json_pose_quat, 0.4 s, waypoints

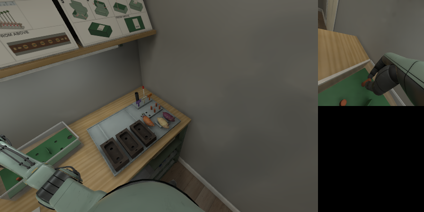R 529 667 93, 1 3 -100, 44 90 3, 1, tips 20 41 148, 22 69 150, 8 54 76, -13 51 67. Base. Camera 108 -21 748, 68 -19 -71, -27 -96 0
{"arm": {"position": [0.529, 0.667, 0.093], "rotation": [0.001, -0.224, -0.975, -0.016], "gripper": 0.001, "thumb": [0.020, 0.041, 0.148], "index": [0.022, 0.069, 0.150], "middle": [0.008, 0.054, 0.076], "ring": [-0.013, 0.051, 0.067]}, "base": [0.000, 0.000, 0.000]}

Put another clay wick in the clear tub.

{"arm": {"position": [0.529, 0.666, 0.091], "rotation": [0.000, -0.224, -0.974, -0.018], "gripper": 0.000, "thumb": [0.022, 0.050, 0.146], "index": [0.023, 0.061, 0.148], "ring": [-0.013, 0.052, 0.067]}}
